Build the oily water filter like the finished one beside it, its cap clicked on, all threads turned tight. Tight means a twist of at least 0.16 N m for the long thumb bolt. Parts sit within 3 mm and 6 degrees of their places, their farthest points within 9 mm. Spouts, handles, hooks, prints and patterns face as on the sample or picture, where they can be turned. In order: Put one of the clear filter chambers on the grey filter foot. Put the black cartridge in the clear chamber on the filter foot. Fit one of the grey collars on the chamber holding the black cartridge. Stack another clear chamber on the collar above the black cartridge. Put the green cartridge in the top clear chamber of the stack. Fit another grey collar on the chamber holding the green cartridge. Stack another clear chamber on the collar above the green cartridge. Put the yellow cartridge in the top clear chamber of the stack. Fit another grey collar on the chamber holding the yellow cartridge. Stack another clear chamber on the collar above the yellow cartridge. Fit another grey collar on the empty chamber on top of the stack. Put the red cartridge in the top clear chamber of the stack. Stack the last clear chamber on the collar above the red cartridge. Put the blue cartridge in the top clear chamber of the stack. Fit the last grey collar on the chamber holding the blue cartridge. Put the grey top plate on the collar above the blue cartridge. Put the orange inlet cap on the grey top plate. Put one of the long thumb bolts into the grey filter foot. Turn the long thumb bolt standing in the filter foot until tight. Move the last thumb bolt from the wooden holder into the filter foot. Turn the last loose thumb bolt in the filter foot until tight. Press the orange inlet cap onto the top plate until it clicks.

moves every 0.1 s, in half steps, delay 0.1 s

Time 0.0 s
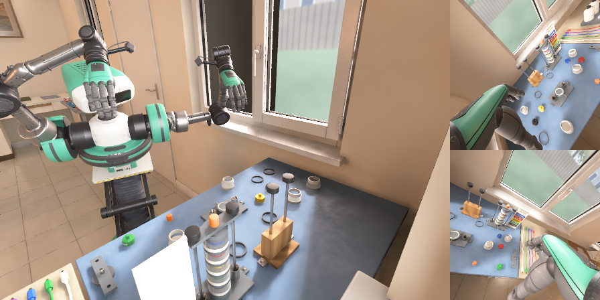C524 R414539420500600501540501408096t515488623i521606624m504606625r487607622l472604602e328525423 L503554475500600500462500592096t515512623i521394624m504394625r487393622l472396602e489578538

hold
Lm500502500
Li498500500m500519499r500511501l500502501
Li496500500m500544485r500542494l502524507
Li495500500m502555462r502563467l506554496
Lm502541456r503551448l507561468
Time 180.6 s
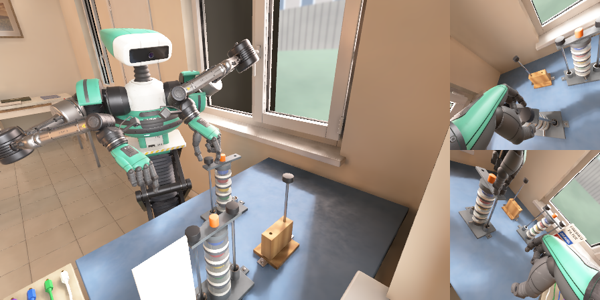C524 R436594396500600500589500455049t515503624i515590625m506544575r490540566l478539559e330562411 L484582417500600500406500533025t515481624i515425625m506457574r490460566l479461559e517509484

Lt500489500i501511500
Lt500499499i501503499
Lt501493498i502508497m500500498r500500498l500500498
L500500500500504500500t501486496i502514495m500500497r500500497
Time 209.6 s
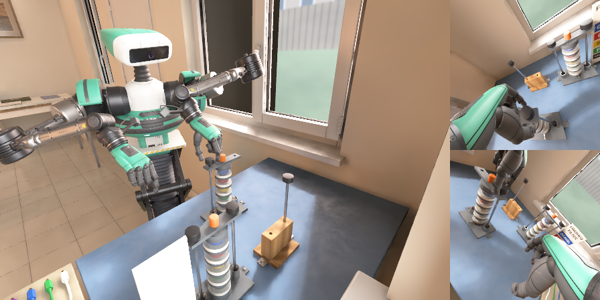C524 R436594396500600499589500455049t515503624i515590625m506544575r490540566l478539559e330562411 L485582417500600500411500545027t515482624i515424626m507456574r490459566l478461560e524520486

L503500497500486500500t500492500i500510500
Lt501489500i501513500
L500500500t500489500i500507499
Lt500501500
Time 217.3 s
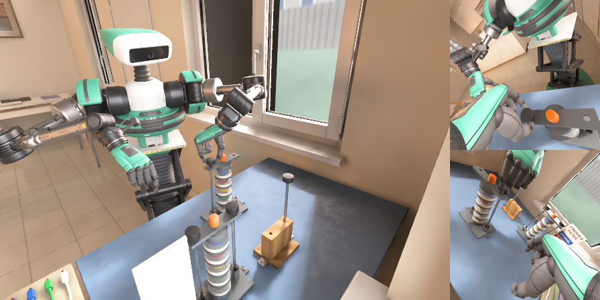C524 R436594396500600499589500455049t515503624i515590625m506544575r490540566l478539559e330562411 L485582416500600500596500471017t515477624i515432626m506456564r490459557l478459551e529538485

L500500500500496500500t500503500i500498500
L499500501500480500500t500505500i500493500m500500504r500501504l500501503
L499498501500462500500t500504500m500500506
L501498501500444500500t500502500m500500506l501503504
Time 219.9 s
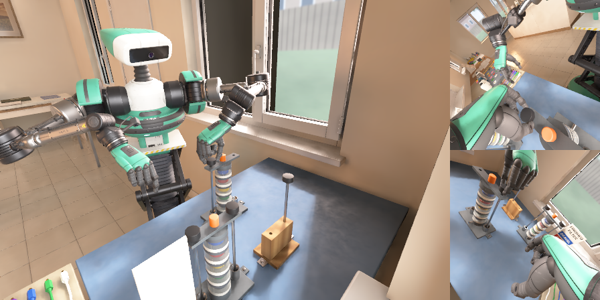C524 R436594396500600499589500455049t515503624i515590625m506544575r490540566l478539559e330562411 L486582415500600500596500529013t514474624i520434625m506457572r490460564l479461557e535538499

L500500500500562500500t505468487i501533485m500500497r500500497l501499498e482500447
L500500500500562500500t506467487m500500497l501499498
L500500500500540500500i506532486m500500497r500500497l500500498
L499500501
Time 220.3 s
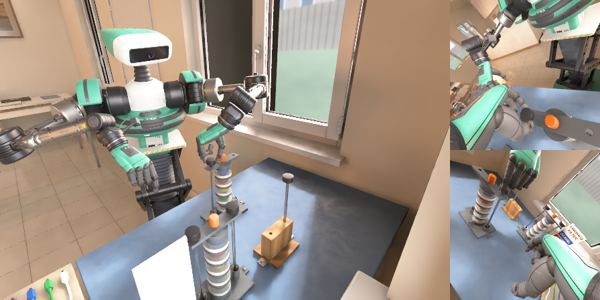C524 R436594396500600499589500455049t515503624i515590625m506544575r490540566l478539559e330562411 L486582415500600500599500488013t515473624i516434625m506457568r490460561l479460555e531539490

Lm500500497r500499497l500500498
hold
L500500500500500500500
Lm500499498r500499498l500499499
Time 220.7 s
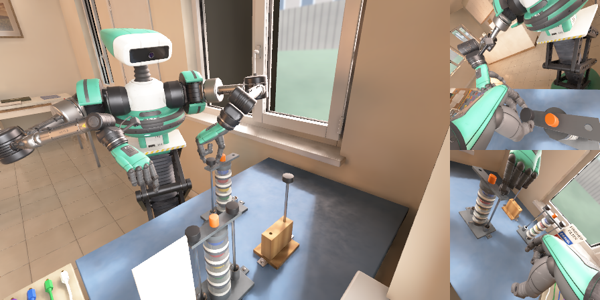C524 R436594396500600499589500455049t515503624i515590625m506544575r490540566l478539559e330562411 L486582416500600500599500485013t515474624i515434625m506457565r490459558l479460552e531539488

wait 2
Lt502475492i504525491m500499499r500499500
Lt501491498i502509498m500500501r499500500
Lt500501500i500499500r500500501
Lt500501500i500499500m500501501r500501500
Lt500502500i500499500
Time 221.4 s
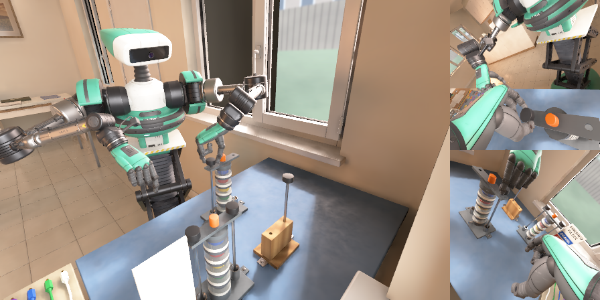C524 R436594396500600499589500455049t515503624i515590625m506544575r490540566l478539559e330562411 L485582415500600500599500485016t515475624i515432625m506456564r490458557l479459551e531539488

L500500500500494500500t500502500i500499500
L500500500500474500500t500506500i500495500m500500501r500500501l500501501
L500498500500450500500t500507500i500492500m500500505r500502503l501502503e516492542
L501496501500426500500t500505500i500494500m500500506r500501506l500501505
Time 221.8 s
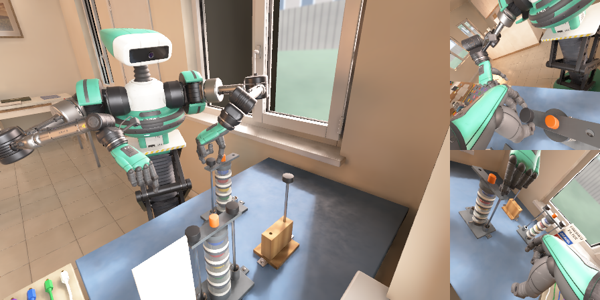C524 R436594396500600500589500455049t515503624i515590625m506544575r490540566l478539559e330562411 L486582415500600501600500497022t515479624i515429625m506456565r490459557l478460552e531539490

L500496503500410500500t500501500i500498500m500500506
L500498503500402500500m500500505l500500502
L499498501500402500500m500500504r500500502l500500502e513486569
L497498500500404500500r500500502
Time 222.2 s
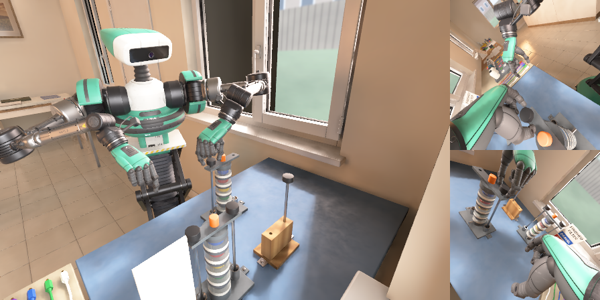C524 R436594396500600499589500455049t515503624i515590625m506544575r490540566l478539559e330562412 L486582416500600501582499558026t515482624i515425625m506457572r490460563l478461557e536538504

L496498501500406500500r500500502
L496498501501406501500r500500502l501500502
L497498500501404501500
L499498499501402501500e493474477
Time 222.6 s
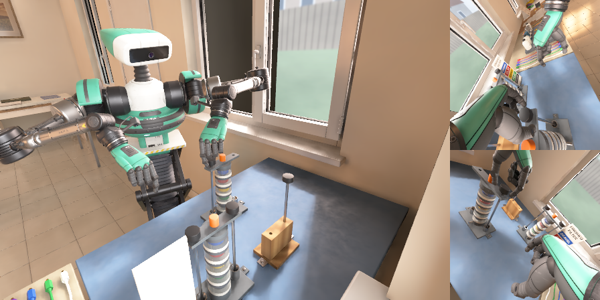C524 R436594396500600499589500455049t515503624i515590625m506544575r490540566l478539559e330562411 L485582416500600501527499596026t515482624i515425625m506457574r491460565l479461559e536534512

L500500500500402500500
L500500500501400499500e479458438
L499502499504398499500
L500502497504402499500
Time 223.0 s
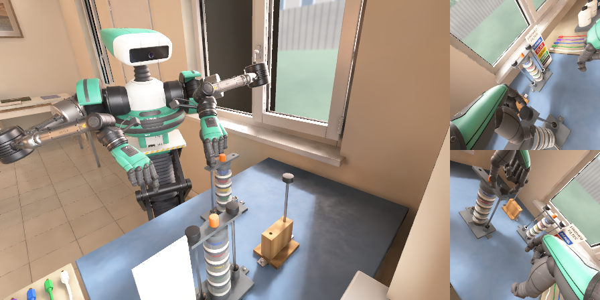C524 R436594396500600499589500455049t515503624i515590625m506544575r490540566l478539559e330562411 L486582416499600500458500591026t515482624i515425625m506457574r491460566l479461559e534529505

L500500497503408497500
L500500500501426499500e463476431
L501500501501448499500
L501500501501472499500
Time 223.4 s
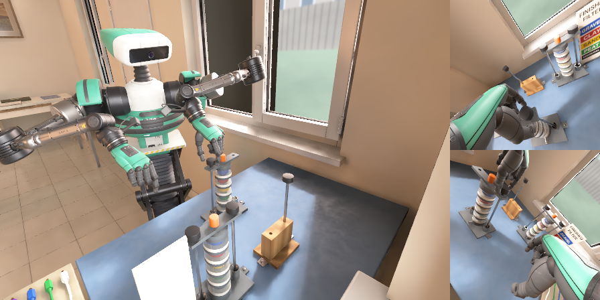C524 R436594396500600499589500455049t515503624i515590625m506544575r490540566l478539559e331562411 L485582415500600499415500553026t515482624i515425625m506457574r491460566l479461559e527523489

hold
L500500500503498500500
hold
hold
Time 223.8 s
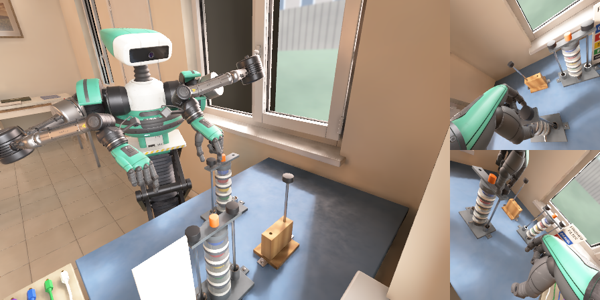C524 R436594396500600499589500455049t515503624i515590625m506544575r490540566l478539559e330562411 L486582415500600500411500546026t515482624i515425625m506456574r491460566l479461559e525522485

hold
hold
L503500500500520500500
L504500499500540500500
L506500500497544500500
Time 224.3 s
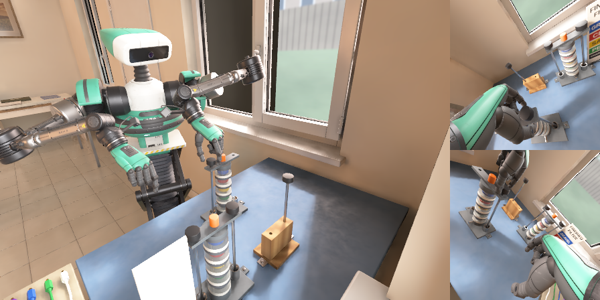C524 R436594396500600500589500455049t515503624i515590625m506544575r490540566l478539559e330562411 L486582415500600501416500554026t515482624i515425625m506457574r491460566l479461559e526522486

L504500499497534500500t500498500i500503500
L503500500500518500500t500492500i500509500
Lt500488500i501512500
Lt500489500i501508500
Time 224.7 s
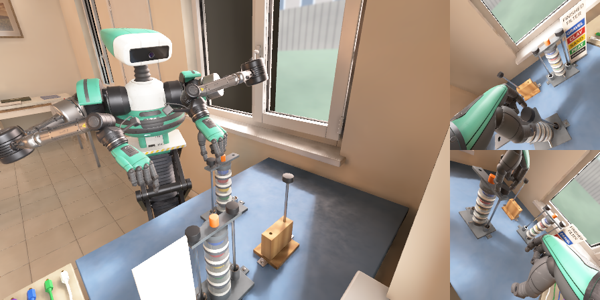C524 R436594396500600499589500455049t515503624i515590625m506544575r490540566l478539559e330562412 L487582415500600500428500569022t515479624i515428626m506457574r491460566l479461559e529524493

L499498499499500501500t500501500i500502500
L500500500t501496498i501508497m500500499l500500499
L500500500500504500500t501489496i502515495m500500497r500500497l500500497
L499500501500526500500t501482495i502517495e510504523
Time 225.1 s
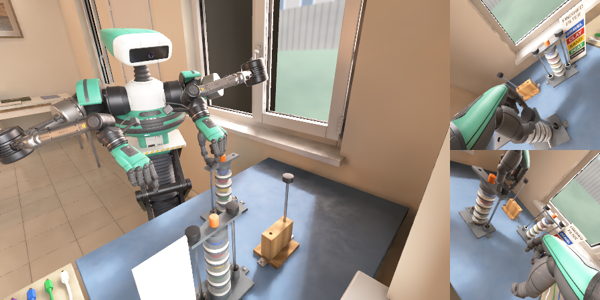C524 R436594396500600499589500455049t515503624i515590625m506544575r490540566l478539559e330562411 L487582415500600500428500570016t515476624i515434625m507456573r491460566l479461559e530525493

L499498501500556500500i502515496m500500497r500500497
L500496503497584500500m500500497r500500497l501499498
L503496503497602500500t502483496m500500497l501499498e528536582
L504498502497608500500m500500497r500500497l501499498
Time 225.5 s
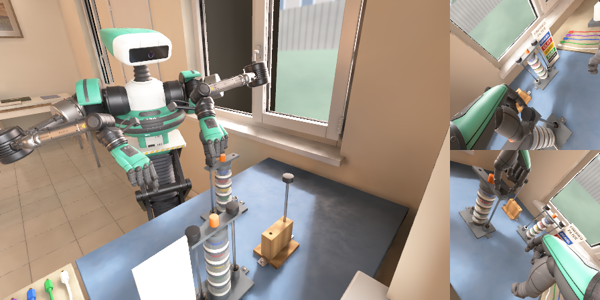C524 R436594396500600500589500455049t515503624i515590625m506544575r490540566l478539559e330562412 L486582415500600501465500594015t515475624i515434625m507456569r491460562l479460556e533528501

L501498499496604501500m500500497r500500497l500500498
L501498499497600503500
L501498499499596501500i502516495m500500497r499499498l500500498
L504498499499596501500
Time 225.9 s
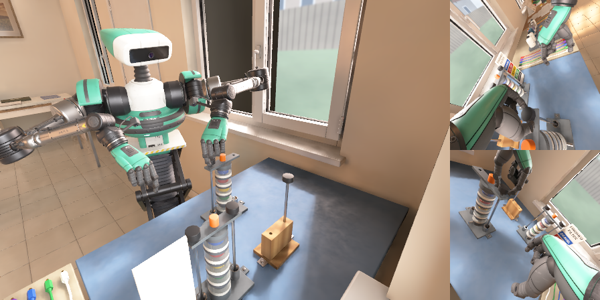C524 R436594396500600499589500455049t515503624i515590625m506544575r490540566l478539559e330562411 L486583415500600500538499593014t516475624i515434625m507456566r491460559l479460553e536534512

L504500499499602501500
L503500500500608500500m500499498r500499499l500499499
L500500500500612500500
L499500499500616500500
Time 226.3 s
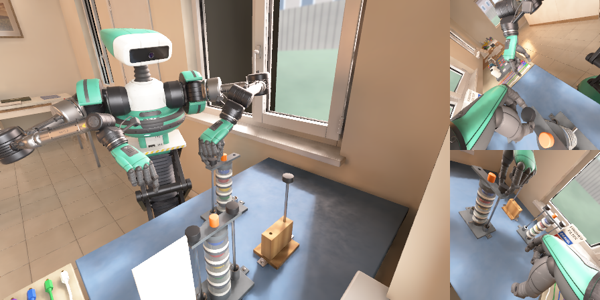C524 R436594396500600499589500455049t515503624i515590625m506544575r490540566l478539559e330562411 L487582415500600500590500543015t516475624i515434625m507456563r490459557l479459552e536538504

L499500499500616500500r500499499l500499499e464506400
L499500501500610500500
L499500501499594499500e459494421
L500500500499570499500t500483496r499498499e466486444
